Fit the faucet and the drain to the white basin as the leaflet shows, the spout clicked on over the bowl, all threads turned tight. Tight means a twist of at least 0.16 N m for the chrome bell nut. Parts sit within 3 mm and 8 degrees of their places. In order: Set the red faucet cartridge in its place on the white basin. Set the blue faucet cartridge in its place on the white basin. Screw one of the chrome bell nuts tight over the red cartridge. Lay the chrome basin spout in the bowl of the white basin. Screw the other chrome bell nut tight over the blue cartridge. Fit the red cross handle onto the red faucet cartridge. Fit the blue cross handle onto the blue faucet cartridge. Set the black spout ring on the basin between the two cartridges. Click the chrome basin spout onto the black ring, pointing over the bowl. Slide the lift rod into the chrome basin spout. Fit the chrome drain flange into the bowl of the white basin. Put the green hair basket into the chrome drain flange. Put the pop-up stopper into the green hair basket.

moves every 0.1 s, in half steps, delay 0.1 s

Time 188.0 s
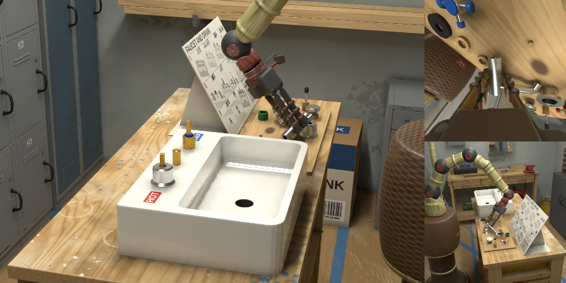C521 R563662714561579496457537583031e584528684

hold
R503480500
R502462499
R500442493501500502500
R498430480501500502500
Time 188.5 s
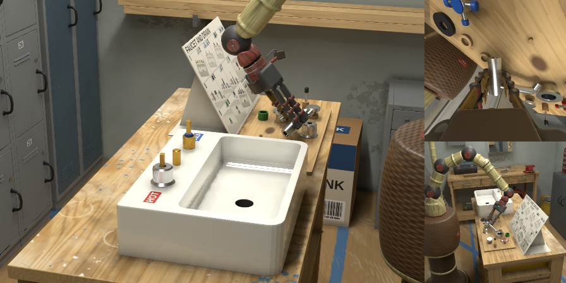C521 R563657714560580496457537583031e585526683

R489422454502502506500
R479426429501504509500
R476432414501506512500
R473440409500506514500
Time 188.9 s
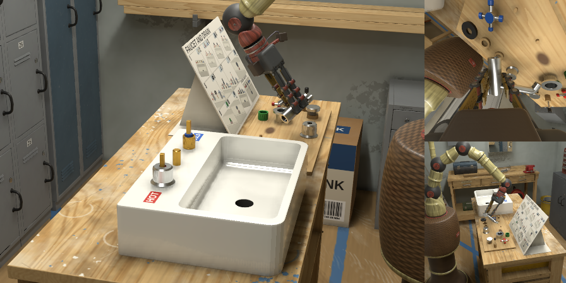C521 R559643703556583496457533584031e592516675

R473446406500506517500
R474450404500508517500
R473452402502508516500
R471456400502508516500
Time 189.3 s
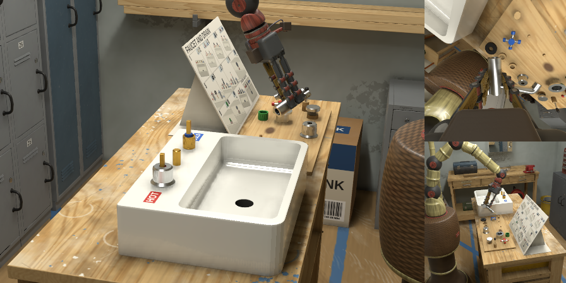C521 R553632683545589495457527586031e601507664

R470462399500506517500
R469468397500506517500
R469472397500508517500
R468478395500508517500
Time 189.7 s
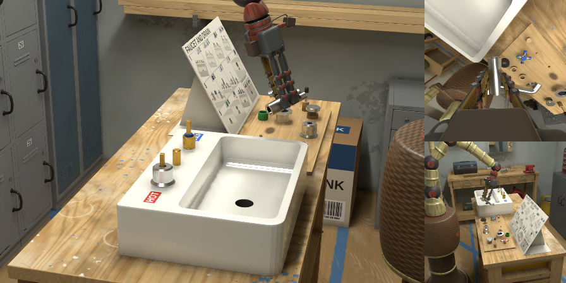C521 R547625661534594494458521588031e609501654

R470486394502506516500
R468494393503506518500
R470506394501506519500
R469518397500508517500
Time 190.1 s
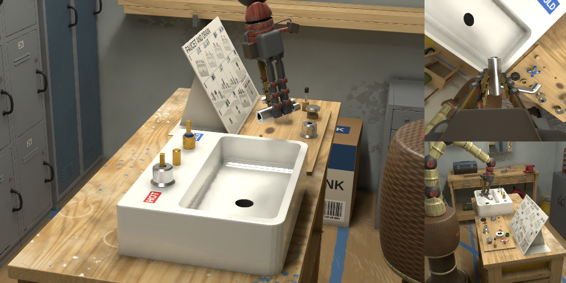C521 R540624639522597495460514590031e613499646

R472536405500508517500
R473554414500506517500
R479572429500506517500
R485582447500506517500
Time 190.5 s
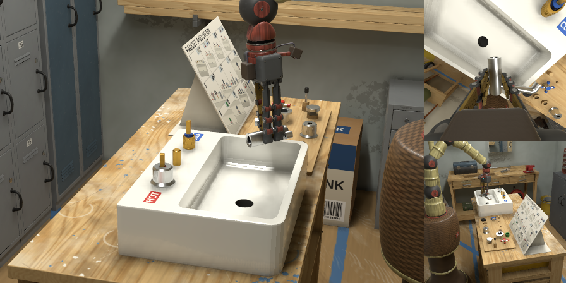C521 R534633619510599495462509592031e611501639

R493580469501504512500
R497568485501502509500
R501550494501502504500
R503530500
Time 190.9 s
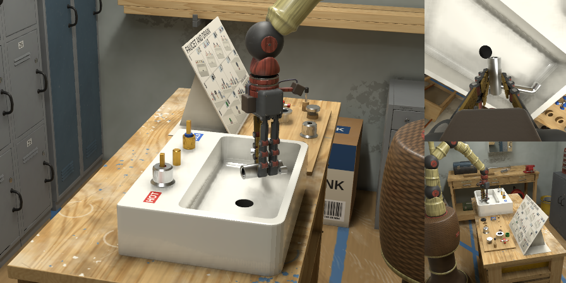C521 R532650613502600495464505593031e605506635

R501512502
hold
R503496500
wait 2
R503500500
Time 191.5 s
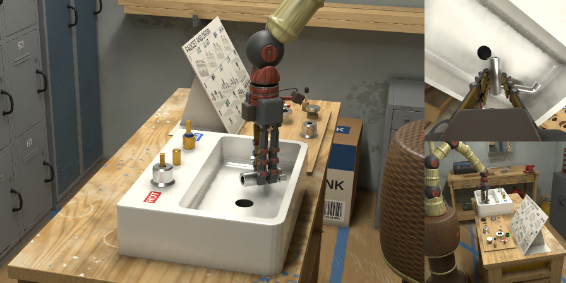C521 R532653613502600495465505593031e602508634

R503504500503500500500
R503506500
R503506500
R503506500503500500500
